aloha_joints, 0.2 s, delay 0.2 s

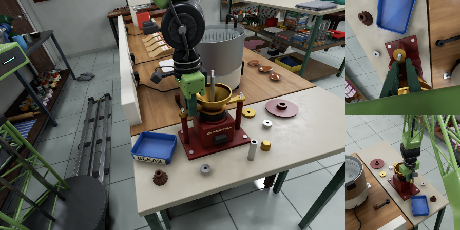R joints 5 54 112 0 14 -19, 798 -62 129, 0 0 -100, -24 97 0, 17. Torso joints 875. Base. Camera 788 -480 461, -8 78 -62, 99 0 -13
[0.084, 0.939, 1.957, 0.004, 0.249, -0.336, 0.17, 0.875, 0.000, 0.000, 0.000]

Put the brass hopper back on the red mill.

[0.085, 0.940, 1.960, 0.012, 0.238, -0.344, 0.08, 0.875, 0.000, 0.000, 0.000]
